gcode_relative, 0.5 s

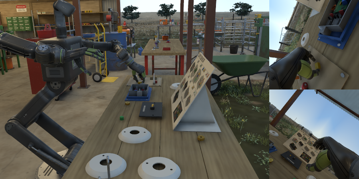R 330 -400 245, 67 19 -71, 69 18 70, 70, tips 15 5 125, 21 89 126, 4 89 125, -12 90 122, -27 91 108. L 472 184 21, 13 28 -95, -92 38 -1, 18, tips 15 -23 124, 15 -70 125, 6 -44 74, -10 -41 66, -21 -40 60. Base. Camera 636 -1460 460, -12 95 -29, 99 12 -3

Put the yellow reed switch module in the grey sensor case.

T1 G91 G1 X0.1 Y-0.3 Z-0.2 A0.0 B0.0 C0.0 S69.2
T2 G91 G1 X-1.2 Y-2.2 Z-1.4 A18.2 B-8.0 C-0.7 S18.1
